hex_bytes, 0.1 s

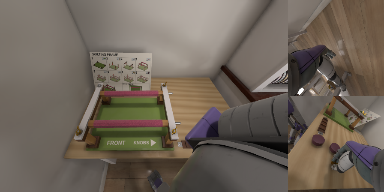R 537 549 216, 0 100 1, -94 -1 33, 7, tips 15 34 124, 24 55 125, 6 58 125, -10 40 59. L -11 843 -447, 92 40 -7, 33 -64 69, 96, tips 15 12 123, 21 -106 124, 4 -106 125, -13 -107 122. Base. Head -40 50. Camera 1326, 0 76 65, 100 0 0

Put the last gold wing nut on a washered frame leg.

7FC80372C800800800FFF800800800800800800800800800800800800800800800800800800000800800800800800800800800800800800800800800800800800
